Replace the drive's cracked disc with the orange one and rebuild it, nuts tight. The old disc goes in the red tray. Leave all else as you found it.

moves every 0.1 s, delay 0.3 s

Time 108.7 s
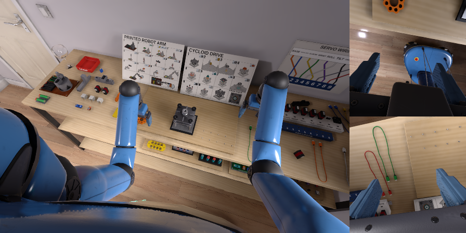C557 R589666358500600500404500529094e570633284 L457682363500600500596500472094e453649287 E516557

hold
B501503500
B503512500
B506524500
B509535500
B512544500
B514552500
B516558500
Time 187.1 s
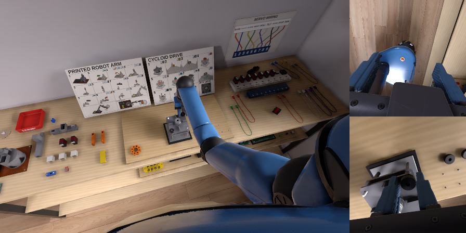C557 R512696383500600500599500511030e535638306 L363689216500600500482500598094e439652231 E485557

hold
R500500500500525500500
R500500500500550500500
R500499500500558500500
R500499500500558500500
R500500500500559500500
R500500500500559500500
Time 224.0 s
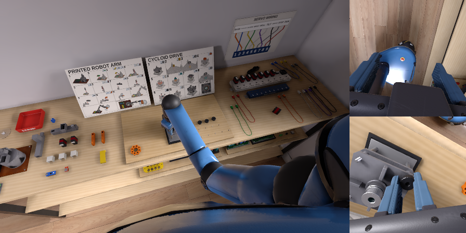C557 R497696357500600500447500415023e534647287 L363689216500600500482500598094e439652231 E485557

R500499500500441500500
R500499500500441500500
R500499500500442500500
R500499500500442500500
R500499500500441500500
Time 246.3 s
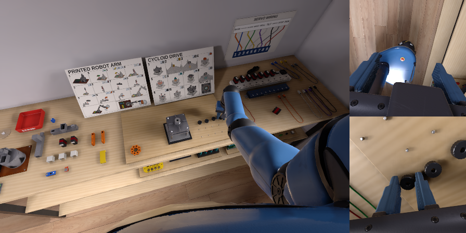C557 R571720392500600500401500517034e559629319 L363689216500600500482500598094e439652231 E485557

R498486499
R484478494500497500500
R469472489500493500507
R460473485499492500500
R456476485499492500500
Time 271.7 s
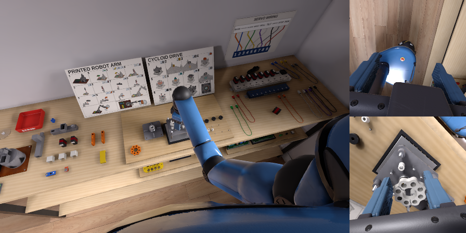C557 R506692365499600500457500410054e536646291 L363689216500600500482500598094e439652231 E485557

R471505475
R474511476
R479521481
R484531486
R487536489
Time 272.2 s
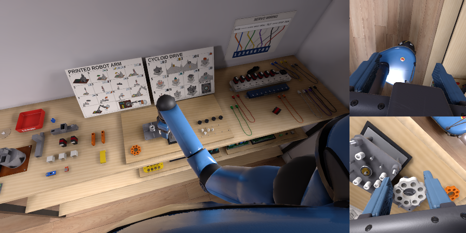C557 R490691351500600500457500410054e533647285 L363689216500600500482500598094e439652231 E485557

R489536491
R490536492
R492534493
R496526496
R499516499
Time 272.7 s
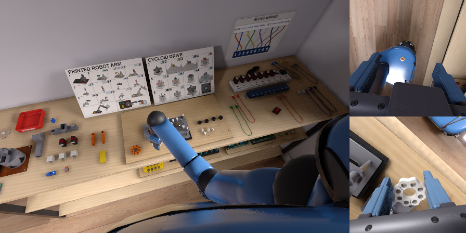C557 R481708343500600500457500410054e531648281 L363689216500600500482500598094e439652231 E485557

R500507500
hold
hold
R501500500500500499510
hold
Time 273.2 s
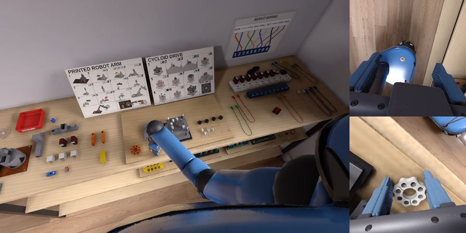C557 R479720341499600500457500410054e530648281 L363689216500600500482500598094e439652231 E485557

hold
hold
hold
hold
R500496500
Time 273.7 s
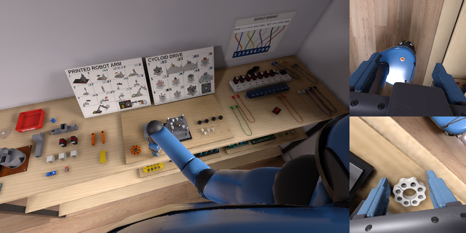C557 R479720341500600500457500410064e530648281 L363689216500600500482500598094e439652231 E485557

R500491500
R490487499
R473485496
R460485495500501500500
R454490494500502500500
R455498494
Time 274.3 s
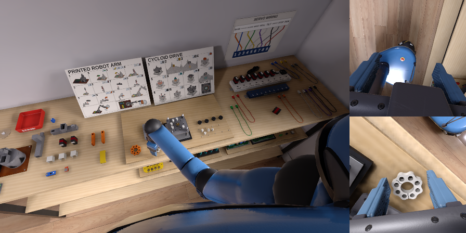C557 R476716341500600500457500410064e529647282 L363689216500600500482500598094e439652231 E485557

R461506495500501501500
R473507496500501501500
R489503498
hold
R501500500
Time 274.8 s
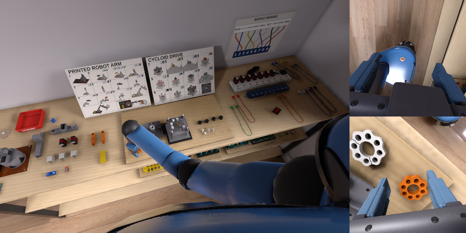C557 R453715338500600500455500411064e515641288 L363689216500600500482500598094e439652231 E485557

hold
R500500500
R501502500
R502506500500501500500
R502510500
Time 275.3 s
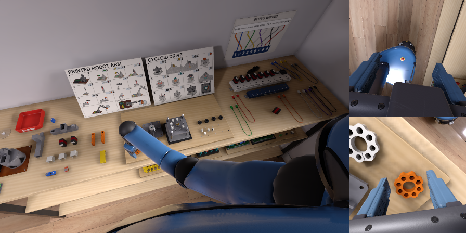C557 R451715338500600500455500411064e512639289 L363689216500600500482500598094e439652231 E485557

R501512500
R500509500
hold
R500500500
hold
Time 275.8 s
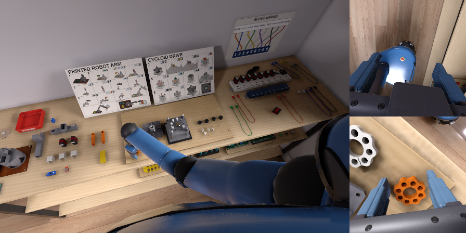C557 R452720338500600500454500411064e512639289 L363689216500600500482500598094e439652231 E485557

hold
R500500500500500500486
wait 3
R500499500
hold
hold
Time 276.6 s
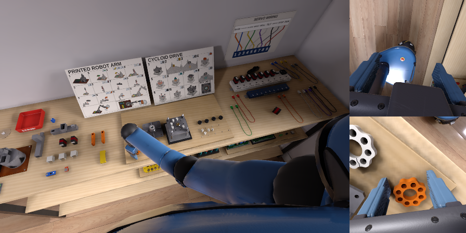C557 R452720338500600500454500411057e512639289 L363689216500600500482500598094e439652231 E485557

hold
R500496500
R502491501
R512482507
R523474513
R532473517
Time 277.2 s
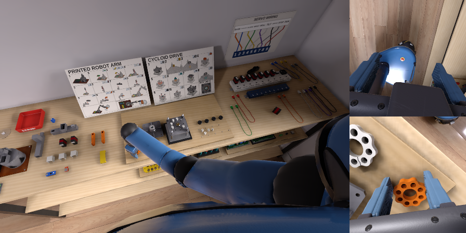C557 R452719338500600500454500411054e512639289 L363689216500600500482500598094e439652231 E485557

R537476520500499499500
R538478521
R537478521500499499500
R538478521
R538478521500499500500
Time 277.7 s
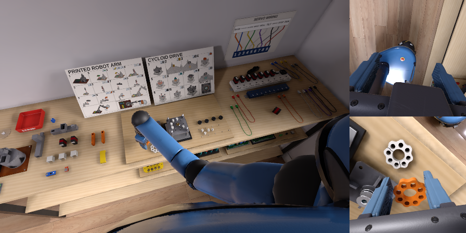C557 R467706346500600500454500411054e521643288 L363689216500600500482500598094e439652231 E485557

R538479521
R539482521
R540488523500499499500
R540494523
R535499520
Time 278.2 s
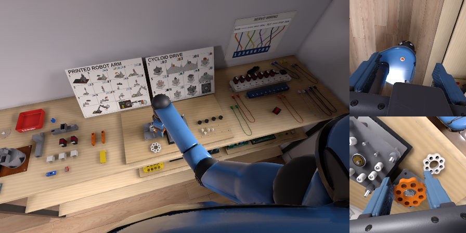C557 R488694358499600500456500410054e530645290 L363689216500600500482500598094e439652231 E485557

R528502516500499500500
R516501509
hold
hold
hold
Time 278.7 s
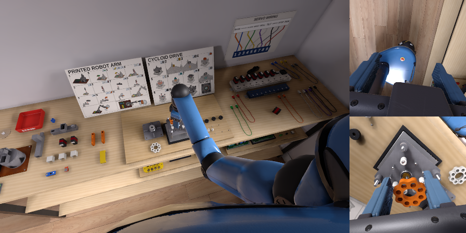C557 R507692368499600500457500410054e535644294 L363689216500600500482500598094e439652231 E485557

hold
hold
R505509498
R510517495
R508515496
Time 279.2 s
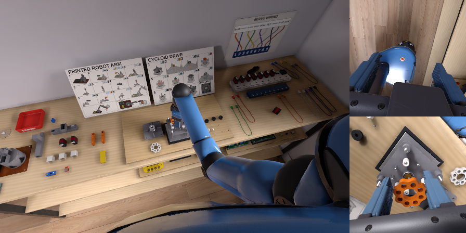C557 R507692369500600500457500410054e536644295 L363689216500600500482500598094e439652231 E485557

R502508498
R500505500500500499500
R500504500
R499502500
hold
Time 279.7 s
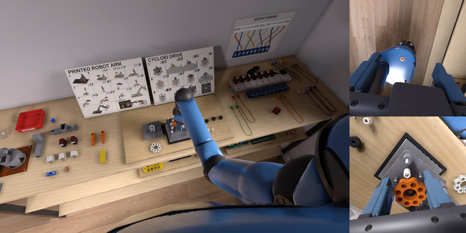C557 R510698367500600500457500410054e537645292 L363689216500600500482500598094e439652231 E485557

hold
hold
R501500500
hold
R501502500
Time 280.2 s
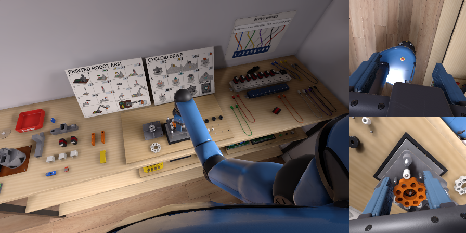C557 R510699367500600500457500410054e537645292 L363689216500600500482500598094e439652231 E485557

R501504500
R500504500
R500504500500501500500
R499504500
R499504500500501501500
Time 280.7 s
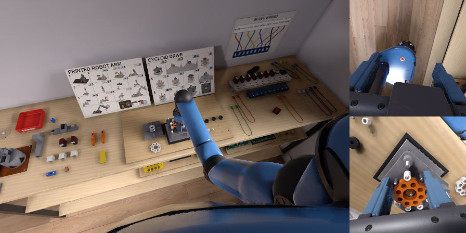C557 R510701367500600500457500410054e537645292 L363689216500600500482500598094e439652231 E485557

hold
R500501499500501500500
hold
hold
hold
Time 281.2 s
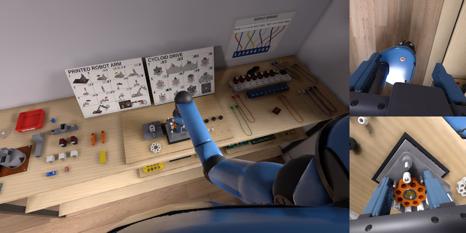C557 R510702367500600500456500410054e537645292 L363689216500600500482500598094e439652231 E485557

R500500500500500500510
R500500500500500500506
hold
hold
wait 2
R500494500
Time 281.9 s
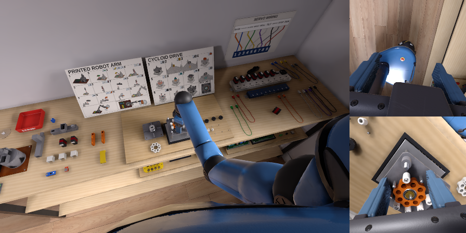C557 R510702367500600500455500410064e537645292 L363689216500600500482500598094e439652231 E485557

R500485500
R509477501500497500500
R523474502500491500500
R536481502500487500462
R545495503500486500500
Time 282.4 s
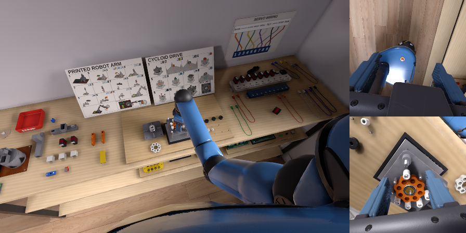C557 R510698367500600500456500410060e537645292 L363689216500600500482500598094e439652231 E485557

R548509504499486500500
R546519504500486499500
R542526504500486499500
R540530503500486500500
R536532503500486500500
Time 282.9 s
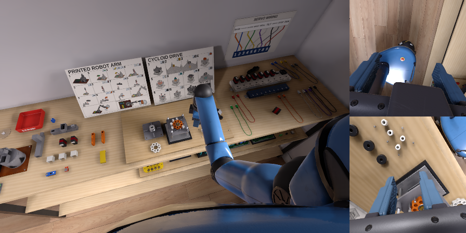C557 R532695369499600500479500402033e543646291 L363689216500600500482500598094e439652231 E485557

R530534502501486499500
R521527501501490499500
R509513500
R501503501500499500500
R499500500
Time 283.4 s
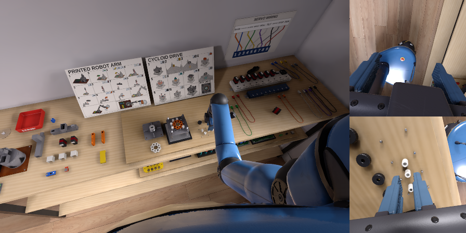C557 R551712370500600500506500400022e550647291 L363689216500600500482500598094e439652231 E485557

hold
R500502500
R500506501
R500509501
R500510501
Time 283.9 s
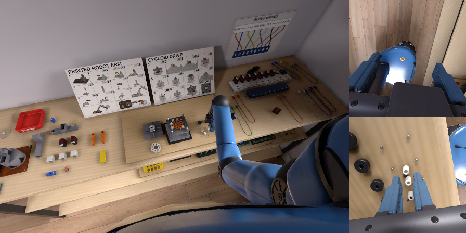C557 R553714371500600500508500400022e550647291 L363689216500600500482500598094e439652231 E485557

R500507500501499499500
hold
R500500499500500500500
hold
R500500500500500500478
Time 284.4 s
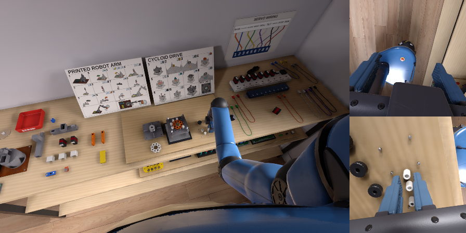C557 R552718371500600500508500400022e550646292 L363689216500600500482500598094e439652231 E485557

hold
hold
hold
R500499500
hold
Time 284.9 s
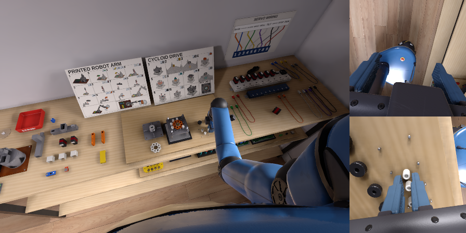C557 R552718371500600500508500400011e550646292 L363689216500600500482500598094e439652231 E485557

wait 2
R500494500
R498487500
R488477497
R477468495
R470466493
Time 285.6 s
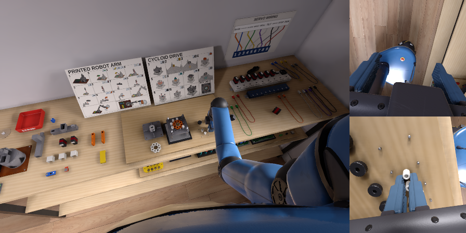C557 R552717371500600500508500400011e550646292 L363689216500600500482500598094e439652231 E485557

R465468493
R464470493
R464471493
R462474493
R459479492
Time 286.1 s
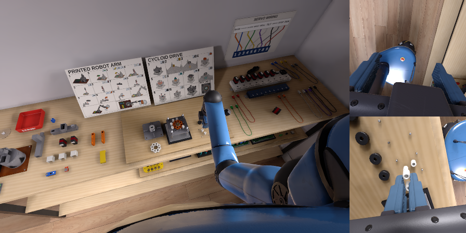C557 R540701368501600501508501400011e547648289 L363689216500600500482500598094e439652231 E485557

R456487491
R455496491
R462509492
R472517495
R485512498
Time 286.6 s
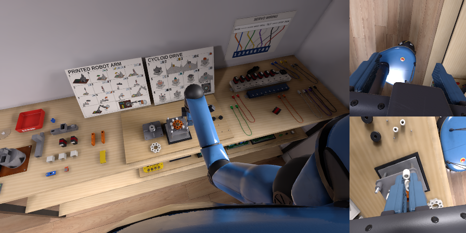C557 R517689364501600500508500400011e540647289 L363689216500600500482500598094e439652231 E485557

hold
R500500499
hold
hold
hold
